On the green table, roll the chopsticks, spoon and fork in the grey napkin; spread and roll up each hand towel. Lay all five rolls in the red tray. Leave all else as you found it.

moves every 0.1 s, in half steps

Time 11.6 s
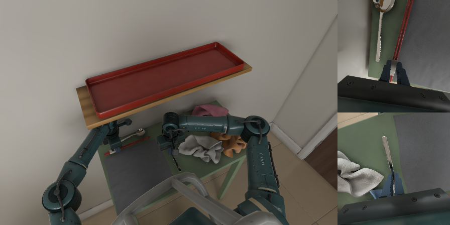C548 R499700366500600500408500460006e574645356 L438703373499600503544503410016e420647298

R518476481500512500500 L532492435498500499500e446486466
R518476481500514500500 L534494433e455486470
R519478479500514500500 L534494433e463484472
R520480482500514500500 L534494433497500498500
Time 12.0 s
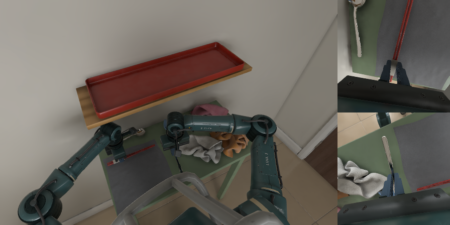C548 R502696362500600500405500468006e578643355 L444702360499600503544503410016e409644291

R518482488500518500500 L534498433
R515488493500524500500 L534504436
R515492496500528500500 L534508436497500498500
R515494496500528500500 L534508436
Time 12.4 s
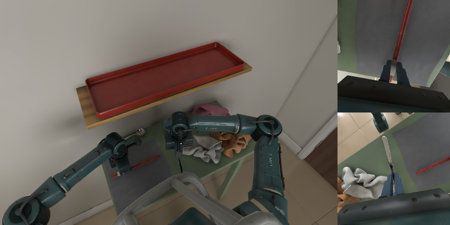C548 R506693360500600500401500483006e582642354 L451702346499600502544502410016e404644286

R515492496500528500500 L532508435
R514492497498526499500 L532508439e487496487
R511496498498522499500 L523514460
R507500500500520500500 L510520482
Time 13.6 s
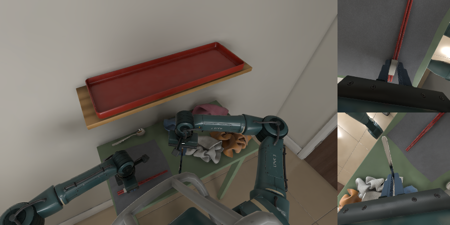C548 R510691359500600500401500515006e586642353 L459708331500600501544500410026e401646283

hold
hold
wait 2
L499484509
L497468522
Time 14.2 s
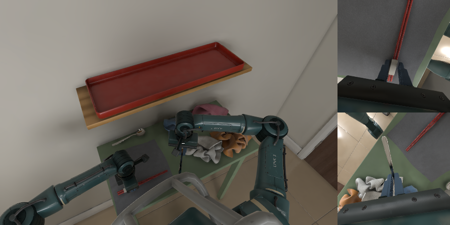C548 R510691359500600500401500515006e586642353 L458707332500600500544500410024e401646283

L495466540505500503500
L490474554510498507500
L487480569514498507500
L485484575514498507500
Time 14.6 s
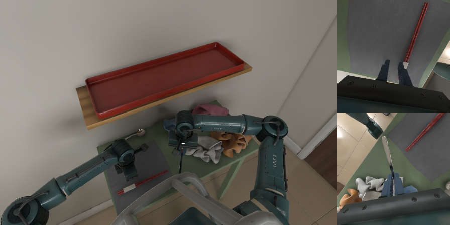C548 R510691359500600500401500515006e586642353 L457701343497600507545508411024e405643286

L486488577514498507500e529490525
L487490579515500506500e529488522
L487492579514500505500
L486494580513498506500
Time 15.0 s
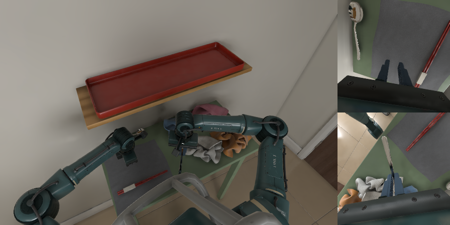C548 R510691359500600500401500515006e586642353 L454699360492598516545518412024e411642291

L488498581513498506500
L489500580513500506500
L487502576513500506500
L487504571511500505500
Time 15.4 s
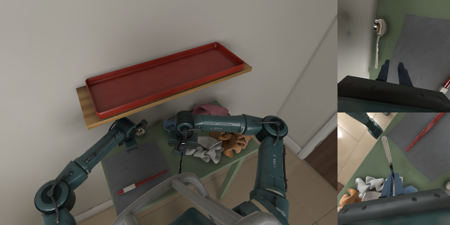C548 R510691359500600500401500515006e586642353 L451699377488596525544528415024e420643298

L489510563
L490512554503500502500
L489516548
L489516541
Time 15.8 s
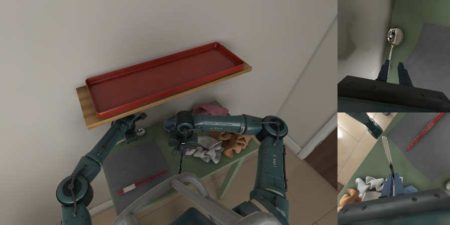C548 R510691359500600500401500515006e586642353 L449701389486595527544531416024e431647303

L493510524
hold
hold
hold
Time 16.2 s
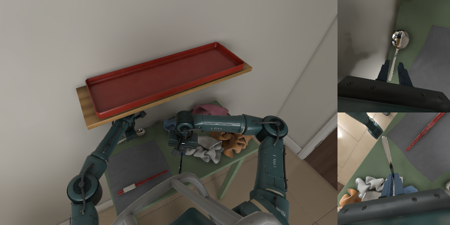C548 R510691359500600500401500515006e586642353 L448702392486595527544531416024e436649304

L497516505
L496530509
L497526508
L499514504
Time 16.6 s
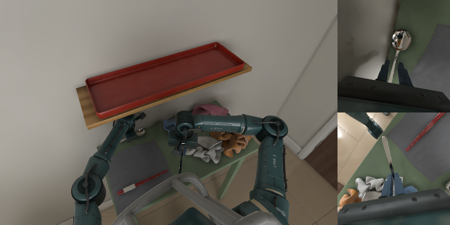C548 R510691359500600500401500515006e586642353 L447707394486595528544531416024e438651305

L499508502
L499508502
hold
hold
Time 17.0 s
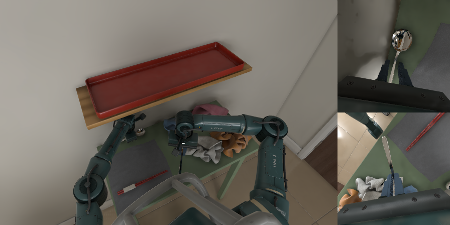C548 R510691359500600500401500515006e586642353 L447708394486595528544531416024e439652305

hold
L500500500500500500495
hold
hold
L500500500500500500495
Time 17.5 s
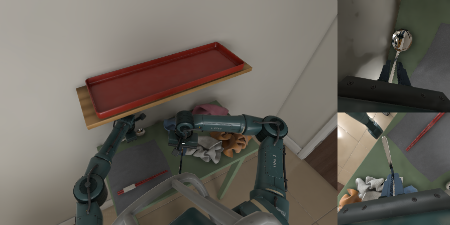C548 R510691359500600500401500515006e586642353 L447708394486595528544531416015e439652305

hold
L500500500500500500496
hold
L501500498500500500497
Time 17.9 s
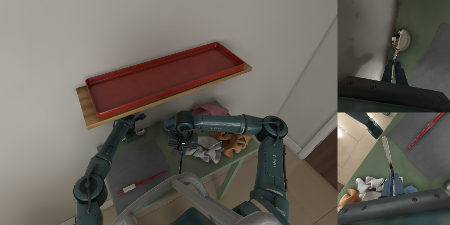C548 R510691359500600500401500515006e586642353 L447708394486595528544531416007e439652305

hold
L500500500500500500497
hold
hold
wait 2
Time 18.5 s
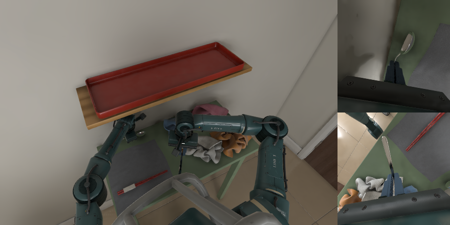C548 R510691359500600500401500515006e586642353 L447708394486595528544531416002e438652305

L502492497
L503480492e485482497
L505474486e477476494
L509476480e471478492
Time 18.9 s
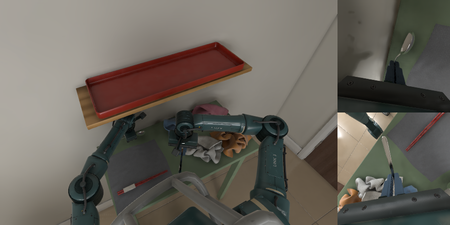C548 R510691359500600500401500515006e586641353 L448704392486595528544531416002e435649304

L516482470503500499500e454482483
L521482459508500503500e443480478
L523486445508500506500e444478476
L526490440507500505500e450474473
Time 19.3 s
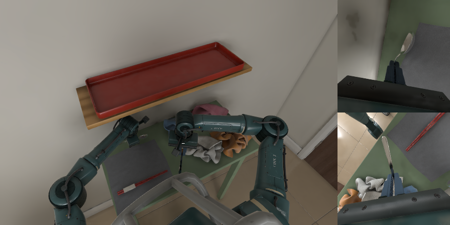C548 R510691359500600500401500515006e586642353 L451701385485594531543535417002e424644300

L530494438508502503500
L530494438508502503500
L531498434507502505500
L532500432508502506500
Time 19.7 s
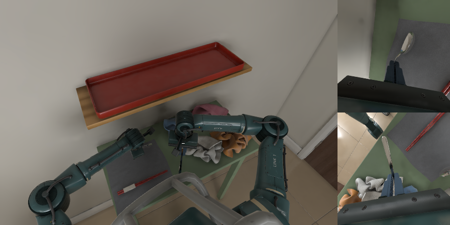C548 R510691359500600500401500515006e586642353 L458700370481591538541542419002e416641295

L533504431511502505500
L530506431511502505500
L529508437508500506500e493486493
L526508445508500506500
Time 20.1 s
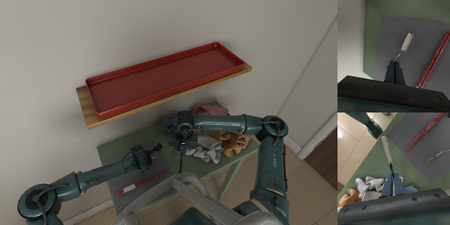C548 R510691359500600500401500515006e586642353 L464701355478586545539550423002e413638292

L519510458
L513514470
L508516481500500500500
L505516489
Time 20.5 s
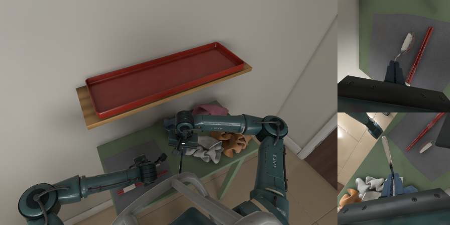C548 R510691359500600500401500515006e586642353 L467703348477585548538553424002e413639292

L504518491
L503516492
L503510495
hold
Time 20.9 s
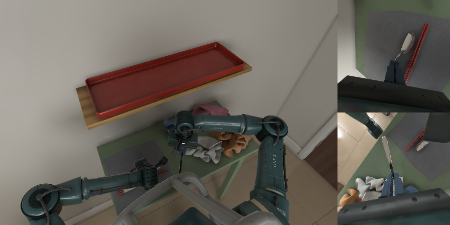C548 R510691359500600500401500515006e586642353 L468707346477585548538553424002e413641293

L500500500
hold
hold
L501500498502494497500
L503500495503488492500
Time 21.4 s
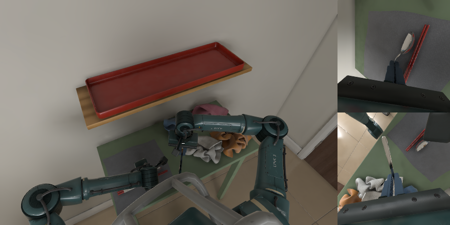C548 R510691359500600500401500515006e586642353 L468707346477585548539553425002e413641293

L504502491504484491500
L503502492503484492516
L502500497503490495500
hold
